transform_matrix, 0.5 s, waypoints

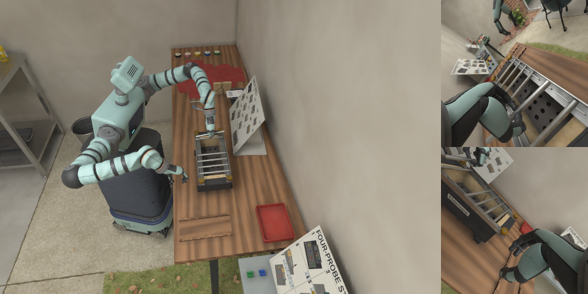R 489 -355 1050, 0 0 -100, 96 28 0, 33, tips 13 17 105, 20 62 105, 5 62 106. L 559 -30 1040, 3 15 -99, -35 93 13, 1, tips 15 -27 91, 16 -44 92, 6 -38 53. Base. Camera 836 -1041 2026, -15 68 -72, 98 22 0
right matrix: -0.284 0.959 -0.003 0.489 0.959 0.284 0.000 -0.355 0.001 -0.003 -1.000 1.050; gripper: 0.033; thumb: 0.013 0.017 0.105; index: 0.020 0.062 0.105; middle: 0.005 0.062 0.106
left matrix: -0.937 -0.348 0.031 0.559 -0.340 0.928 0.154 -0.030 -0.082 0.134 -0.988 1.040; gripper: 0.001; thumb: 0.015 -0.027 0.091; index: 0.016 -0.044 0.092; middle: 0.006 -0.038 0.053
base: 0.000 0.000 0.000

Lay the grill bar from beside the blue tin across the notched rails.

right matrix: -0.284 0.959 -0.004 0.489 0.959 0.284 -0.001 -0.354 0.000 -0.004 -1.000 1.050; gripper: 0.032; thumb: 0.013 0.017 0.104; middle: 0.005 0.061 0.105
left matrix: -0.937 -0.348 0.030 0.558 -0.339 0.928 0.154 -0.030 -0.082 0.134 -0.988 1.005; gripper: 0.000; thumb: 0.015 -0.034 0.088; index: 0.018 -0.036 0.087; middle: 0.006 -0.037 0.053
